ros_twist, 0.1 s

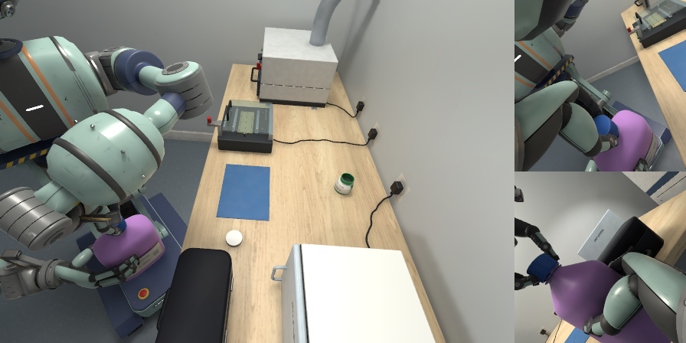R 419 -6 126, -11 99 -1, 99 11 -1, 69, tips 16 8 124, 20 93 125, 4 93 125, -12 92 121. L 422 11 233, -2 -1 -100, 91 -42 -1, 29, tips 25 -24 124, 20 -69 125, 6 -67 125, -10 -43 55. Camera 804 54 697, -47 48 -74, 67 74 5

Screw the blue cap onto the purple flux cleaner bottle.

right_twist: {linear: {x: 0.000, y: 0.000, z: 0.000}, angular: {x: 0.00, y: 0.00, z: 0.00}}
right_gripper: {position: 0.055}
right_thumb: {thumb_x: 0.000, thumb_y: 0.000, thumb_z: 0.000}
right_index: {index_x: 0.000, index_y: 0.000, index_z: 0.000}
right_middle: {middle_x: 0.000, middle_y: 0.000, middle_z: 0.000}
right_ring: {ring_x: 0.000, ring_y: 0.000, ring_z: 0.000}
left_twist: {linear: {x: 0.000, y: 0.000, z: 0.000}, angular: {x: 0.00, y: 0.00, z: 0.00}}
left_gripper: {position: 0.014}
left_thumb: {thumb_x: 0.013, thumb_y: 0.040, thumb_z: 0.030}
left_index: {index_x: -0.005, index_y: -0.031, index_z: 0.013}
left_middle: {middle_x: 0.006, middle_y: -0.025, middle_z: 0.013}
left_ring: {ring_x: 0.000, ring_y: 0.000, ring_z: 0.000}
